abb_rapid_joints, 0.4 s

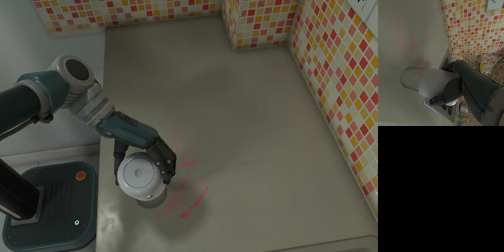R joints 103 51 -128 117 -143 83 -114, 524 -291 119, -3 -62 -78, 100 -1 -3, 78, tips 15 0 126, 21 95 127, 4 92 126, -13 91 122, -27 92 108. Torso joints 745. Camera 595 -543 633, 5 57 -82, 99 -14 -3
MoveAbsJ [103.4,51.4,-127.5,117.0,-143.2,83.3,-113.7], vmax, fine, tool0;
g_MoveTo 78.4;
Set_thumb [15.5,-0.2,125.8];
Set_index [21.0,94.6,127.4];
Set_middle [4.0,91.8,125.5];
Set_ring [-12.5,90.5,121.7];
Set_little [-27.4,92.5,107.7];
Set_torso [745.3];

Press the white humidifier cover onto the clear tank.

MoveAbsJ [100.1,42.7,-129.6,114.5,-145.3,92.8,-111.7], vmax, fine, tool0;
g_MoveTo 63.7;
Set_thumb [14.8,28.5,126.0];
Set_index [20.6,82.7,129.1];
Set_middle [4.7,74.8,123.5];
Set_ring [-11.8,87.2,121.8];
Set_little [-28.0,92.5,108.4];
